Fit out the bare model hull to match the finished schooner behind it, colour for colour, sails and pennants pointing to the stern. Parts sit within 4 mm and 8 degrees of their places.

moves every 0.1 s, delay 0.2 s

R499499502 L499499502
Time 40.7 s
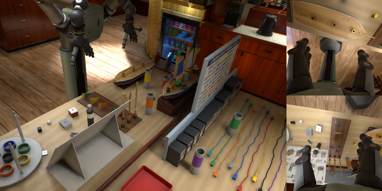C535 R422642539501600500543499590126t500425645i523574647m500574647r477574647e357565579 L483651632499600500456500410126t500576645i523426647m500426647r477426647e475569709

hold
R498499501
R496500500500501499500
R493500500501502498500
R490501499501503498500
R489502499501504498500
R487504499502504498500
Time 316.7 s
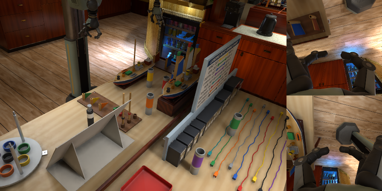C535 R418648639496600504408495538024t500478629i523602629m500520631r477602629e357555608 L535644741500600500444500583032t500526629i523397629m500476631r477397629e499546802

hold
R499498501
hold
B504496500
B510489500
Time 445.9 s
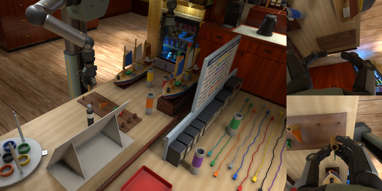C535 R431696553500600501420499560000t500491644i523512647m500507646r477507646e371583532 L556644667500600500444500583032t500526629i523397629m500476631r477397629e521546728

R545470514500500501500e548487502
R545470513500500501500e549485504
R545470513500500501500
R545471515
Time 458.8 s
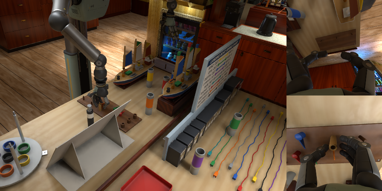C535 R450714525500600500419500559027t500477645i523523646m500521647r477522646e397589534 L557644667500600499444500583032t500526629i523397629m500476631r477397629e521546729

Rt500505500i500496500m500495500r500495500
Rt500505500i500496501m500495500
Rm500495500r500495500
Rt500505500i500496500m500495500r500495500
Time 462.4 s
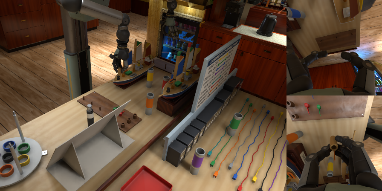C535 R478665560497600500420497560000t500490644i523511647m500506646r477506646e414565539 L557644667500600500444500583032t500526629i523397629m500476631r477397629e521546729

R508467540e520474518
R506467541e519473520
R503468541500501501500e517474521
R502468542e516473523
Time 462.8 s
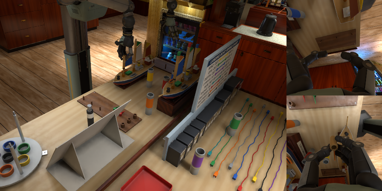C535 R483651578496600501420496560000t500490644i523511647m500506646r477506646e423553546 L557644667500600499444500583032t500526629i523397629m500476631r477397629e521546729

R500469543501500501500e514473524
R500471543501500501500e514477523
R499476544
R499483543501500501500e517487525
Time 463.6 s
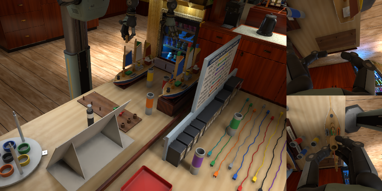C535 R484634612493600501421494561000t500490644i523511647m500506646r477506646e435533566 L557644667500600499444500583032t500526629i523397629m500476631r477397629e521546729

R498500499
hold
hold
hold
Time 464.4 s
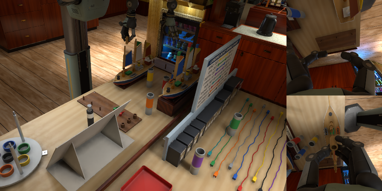C535 R484636614493600501421493560000t500490644i523511647m500506646r477506646e437535567 L557644667500600499444500583032t500526629i523397629m500476631r477397629e521546729

hold
hold
R496500496500500501500
R493501492500500502500
R493502491500500502500
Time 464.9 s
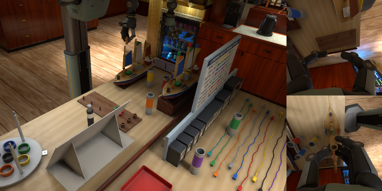C535 R484636613493600502421493560000t500490644i523511647m500506646r477506646e437535566 L557644667500600499444500583032t500526629i523397629m500476631r477397629e521546729

R494502493m500497499
R496501496
R497501498500500501500
R498503499
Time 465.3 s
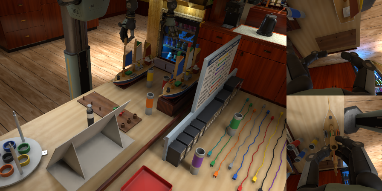C535 R482637610490600502421491560000t500490644i523511647m500506646r477506646e435535565 L557644667500600499444500583032t500526629i523397629m500476631r477397629e521546729

R498504500
R498504500
R498504500
R498504500
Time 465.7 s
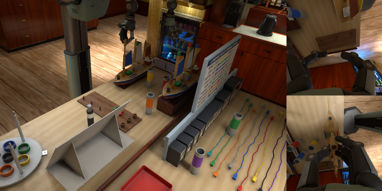C535 R481638610489599502421491560000t500490644i523511647m500507646r477506646e436536564 L557644667500600499444500583032t500526629i523397629m500476631r477397629e521546729

R498503500
hold
R499500500
hold
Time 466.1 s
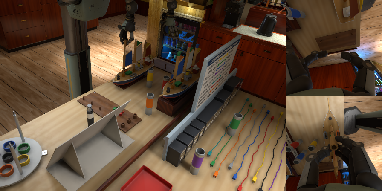C535 R481640610489599501421491560000t500490644i523511647m500507646r477506646e436537564 L557644667500600499444500583032t500526629i523397629m500476631r477397629e521546729

hold
R498509500501500499500
R497518499
R498524498501500499500
R498527499502500499500
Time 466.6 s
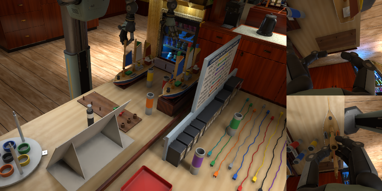C535 R481642610490599502421491560000t500490644i523511647m500507646r477506646e437538564 L557644667500600499444500583032t500526629i523397629m500476631r477397629e521546729

R498523499
R498516499
R498507500
R498501501
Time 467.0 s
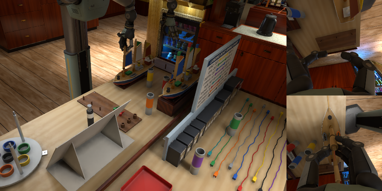C535 R481652609490599504421490560000t500490644i523511647m500507646r477506646e439546562 L557644667500600499444500583032t500526629i523397629m500476631r477397629e521546729

hold
hold
Rt500505498i500495498m500497499
Rt500502500i500498500m500499500r500499500
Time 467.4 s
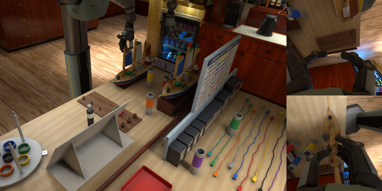C535 R481655609491599504421490560000t500490644i523511647m500507646r477506646e439547561 L557644667500600499444500583032t500526629i523397629m500476631r477397629e521546729

Rt500499500i500501500m500501500r500501500
hold
Rt500499500i500501500m500501500r500501500
Rt500499500i500501500m500501500r500502500
Rt500497500i500503500m500503500r500503500
Rt500492500i500507499m500509500r500508500
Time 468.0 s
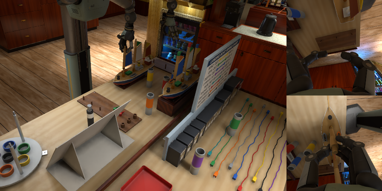C535 R481655609491599504421490560002t500488645i523513647m500508647r477507646e439547561 L557644667500600499444500583032t500526629i523397629m500476631r477397629e521546729

Rt500489500i500509499m500512500r500512500
Rm500511500r500511500
hold
Rm500504500
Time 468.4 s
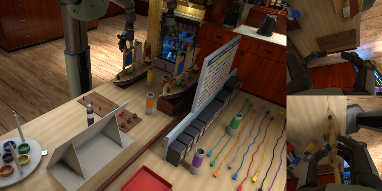C535 R481655609491599504421490560014t500483645i523518646m500515647r477514646e439547561 L557644667500600499444500583032t500526629i523397629m500476631r477397629e521546729

R499498500
R499489500e497492501
R498479500r500501500e494486502
R498474500e492485500
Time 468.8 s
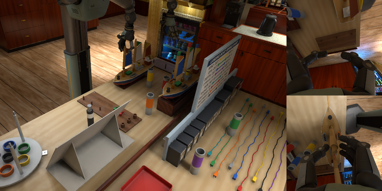C535 R481655609491599504421490560027t500477645i523522646m500522647r477521646e439547561 L557644667500600499444500583032t500526629i523397629m500476631r477397629e521546729

R498476500e493487500
R498485499e496492501
hold
hold
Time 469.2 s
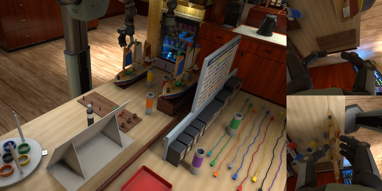C535 R481645609491600504421490560027t500477645i523522646m500522647r477522646e436541562 L557644667500600499444500583032t500526629i523397629m500476631r477397629e521546729

hold
R490500491500500498500t500501500i500499500m500498500r500499500
R479500481499500496500i500500501m500499500r500501500
R472501474498500495500t500504499i500498500m500498500r500499500
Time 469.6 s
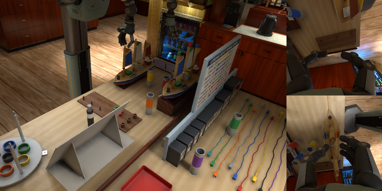C535 R481644609491599504421490560027t500477645i523522646m500522647r477522646e436540562 L557644667500600499444500583032t500526629i523397629m500476631r477397629e521546729

R470504472498499494500t500502500i500498500r500498500
R477510478498499496500t500502499r500499500e478504483
R485514486498500498500t500500501m500499500e490506490
R493510494499500499500t500500501e497505495
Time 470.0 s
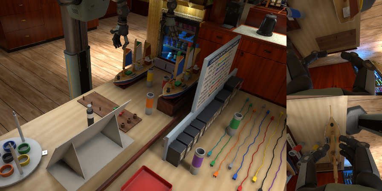C535 R473644601497600502420496560024t500478644i523522647m500521647r477522646e423540552 L557644667500600499444500583032t500526629i523397629m500476631r477397629e521546729

Rt500503499i500498499m500498499r500499500
Rt500501500i500499500m500499500r500501500
Rt500499500m500500501r500499500
Rm500501500
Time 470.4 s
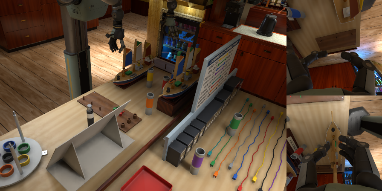C535 R468649595500600501420500560022t500479645i523520646m500519646r477521646e420542549 L557644667500600499444500583032t500526629i523397629m500476631r477397629e521546729

R499504500t500499500e501506501 L498503500e500505496
R499512500e501514501 L499512500e500513496
R499520500e501521500 L499520500e501521496
R500524500e502524500 L499524500e502524497
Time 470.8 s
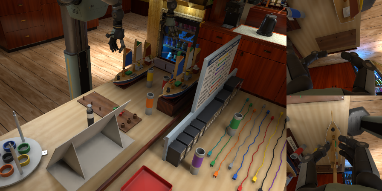C535 R468650595500600501420500560023t500479645i523520647m500519646r477520646e420542549 L557645667500600499444500583032t500526629i523397629m500476631r477397629e521547729

R499525500e503525500 L499525501e502525497
R498523501e502523500 L499522501e501523497
R498520501e501522500 L498519501e501522497
R499515500e499519500 L498515500e500519497
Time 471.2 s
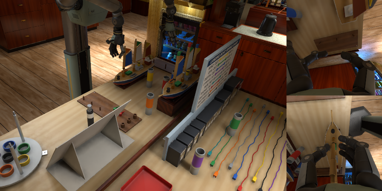C535 R468660595500600501420500560023t500479645i523520647m500520646r477520646e421552549 L557655667499600499444500583032t500526629i523397629m500476631r477397629e521557728

R499508500e498512501 L498508500e499513497
hold
hold
hold
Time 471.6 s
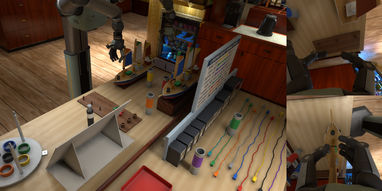C535 R468667595500600501420500560023t500479645i523520647m500520646r477520646e420560549 L557662667500600499444500583032t500526629i523397629m500476631r477397629e521564729

hold
R499506486
R498513471
R497518459
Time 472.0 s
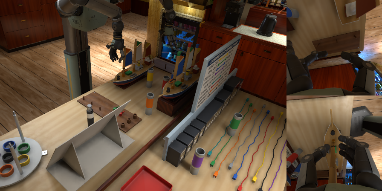C535 R468667595500600501420500560023t500479645i523520647m500520646r477520646e420559549 L557662667500600499444500583032t500526629i523397629m500476631r477397629e521564729

R497520453e481521483
R497521451e481525483
R497522450e481528484
R498521450e483527487
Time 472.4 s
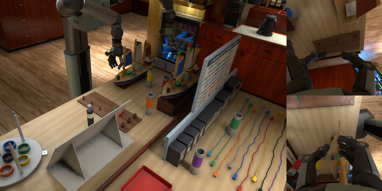C535 R468674579500600501420500560023t500479645i523519647m500520646r477520646e413566543 L557662667500600499444500583032t500526629i523397629m500476631r477397629e521564728

R498521451e488524491
R498521451e489525492
R498521451499501500500
R498521451
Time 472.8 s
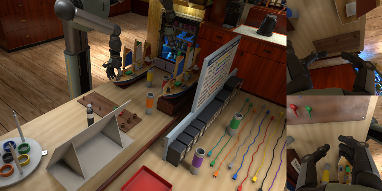C535 R467684557500600501420499560023t500479645i523519647m500520646r477520646e405577537 L557662667500600499444500583032t500526629i523397629m500476631r477397629e521564729

R499521451e500516498
R499521452e503520499
R498521452
R498522453
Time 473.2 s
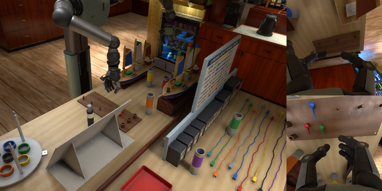C535 R467694535500600501420499560023t500479645i523519647m500520646r477520646e402585535 L557662667500600499444500583032t500526629i523397629m500476631r477397629e521564729

R499523458e515524503
R499523470
R499522481
R499513492
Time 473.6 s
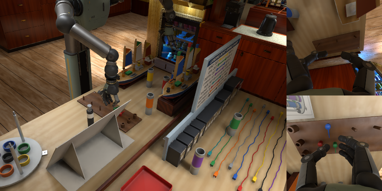C535 R467704514500600501420499560023t500479645i523519647m500520646r477520646e406594535 L557662667500600499444500583032t500526629i523397629m500476631r477397629e521564729

hold
L499499502
hold
hold
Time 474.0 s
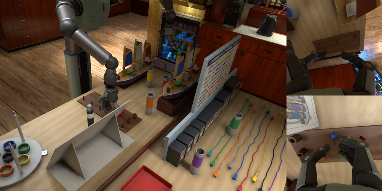C535 R467710509500600500420500560023t500479645i523519647m500520646r477520646e409599536 L557662667500600500444500583032t500526629i523397629m500476631r477397629e521564729

R500499501
hold
R500499502
hold
